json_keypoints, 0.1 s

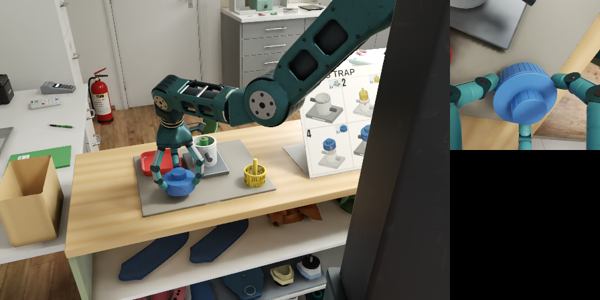R 350 394 915, -23 -6 -97, -94 -25 24, 76, tips 0 -47 152, 40 23 152, -39 23 152. Camera -411 241 1442, 86 3 -50, 3 -100 -2
{"arm": {"points": [376.9, 401.1, 1032.1, 394.6, 405.6, 904.2, 304.7, 381.6, 926.7], "thumb": [0.0, -46.6, 151.9], "index": [40.3, 23.2, 152.0], "middle": [-39.3, 22.7, 151.8]}}

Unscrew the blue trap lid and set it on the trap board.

{"arm": {"points": [375.5, 401.3, 1014.9, 386.5, 404.6, 888.8, 310.4, 384.2, 907.6], "thumb": [0.0, -24.4, 147.1], "index": [14.3, 5.2, 144.0], "middle": [-13.3, 6.7, 143.8]}}
